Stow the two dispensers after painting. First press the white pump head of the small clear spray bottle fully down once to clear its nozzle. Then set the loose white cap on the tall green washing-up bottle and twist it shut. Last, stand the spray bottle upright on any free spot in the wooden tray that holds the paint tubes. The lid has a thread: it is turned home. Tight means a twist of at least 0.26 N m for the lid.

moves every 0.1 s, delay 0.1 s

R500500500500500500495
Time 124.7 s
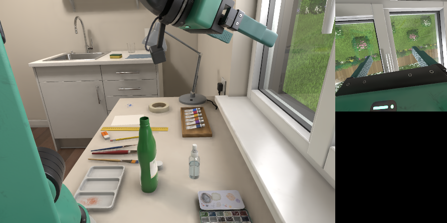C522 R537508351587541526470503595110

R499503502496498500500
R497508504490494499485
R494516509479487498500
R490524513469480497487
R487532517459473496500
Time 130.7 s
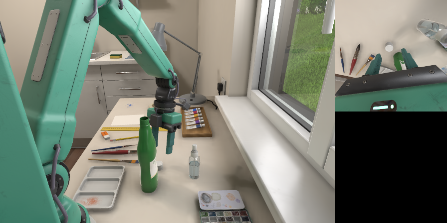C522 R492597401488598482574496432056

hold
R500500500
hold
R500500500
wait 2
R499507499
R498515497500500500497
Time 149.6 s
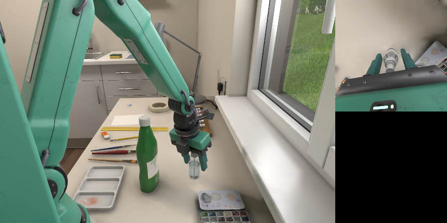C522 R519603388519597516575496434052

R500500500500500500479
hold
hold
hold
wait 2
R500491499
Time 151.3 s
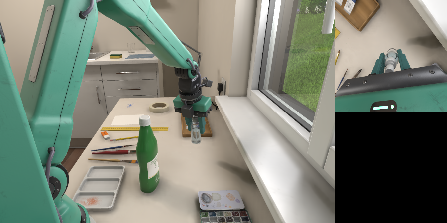C522 R523587416516597519584496446034

R506499571501492499500
R506499571500492500500
R506500571500493500500
R506502568500494500500
R506506563501495500500
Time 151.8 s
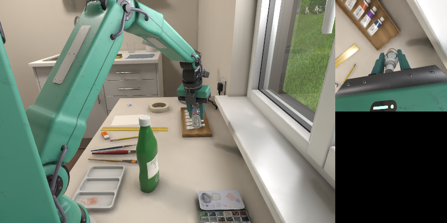C522 R527586444514597520589496455034

R504513546501496499500
R502519528
R501517513
hold
hold
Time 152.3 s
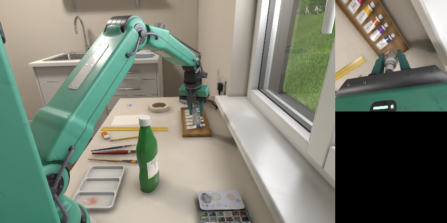C522 R529592459514597522591496459034

hold
hold
R500508500
R500516500
R500523499
R500524500
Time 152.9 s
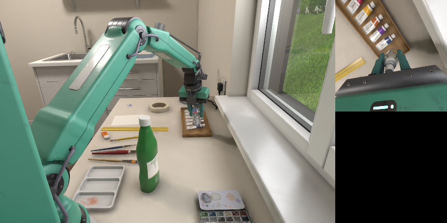C522 R529594459514597522591496459034

R500521499
R500517500
R500510500
hold
R500502500
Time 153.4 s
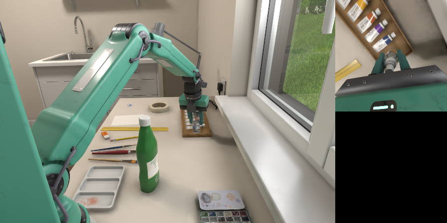C522 R529602459514597522591496459034

hold
hold
R500501500500500500528
hold
hold
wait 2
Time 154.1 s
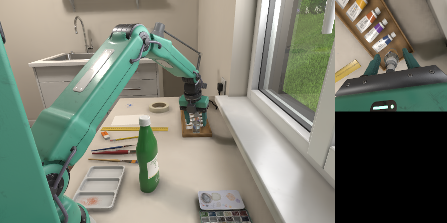C522 R529603459514597522591496459061

hold
R500496499
R499488497
R497475495501500500504
R496461493502500499500
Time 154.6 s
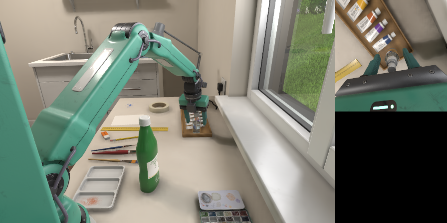C522 R528601458514597522591496459062

R495451492505500497514
R495444492510500494500
R496445494513500492509
R497449495514500492500
R498458497512500493504
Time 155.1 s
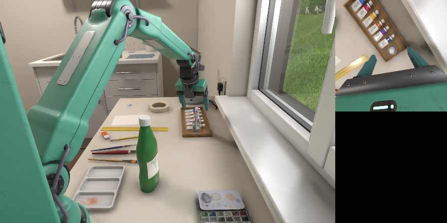C522 R527581456520592532591494458086

R499468498510500494500
R499479499
R500489499504500498500
R500495499
hold
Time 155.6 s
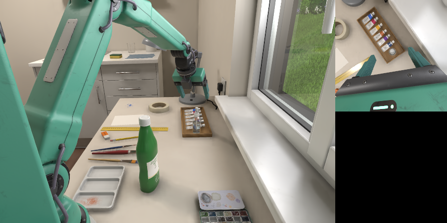C522 R526571455527587542590493458090

hold
hold
hold
hold
hold
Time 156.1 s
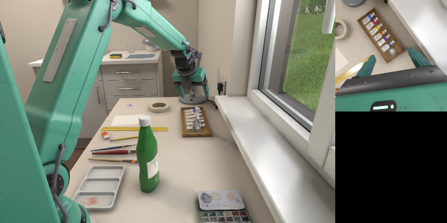C522 R526570455527587542590493458090

hold
hold
hold
hold
hold
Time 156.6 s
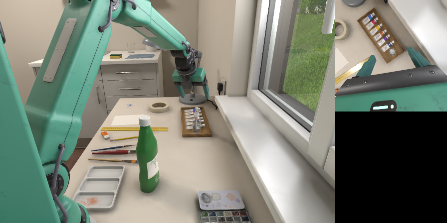C522 R526570455527587542590493458090

done
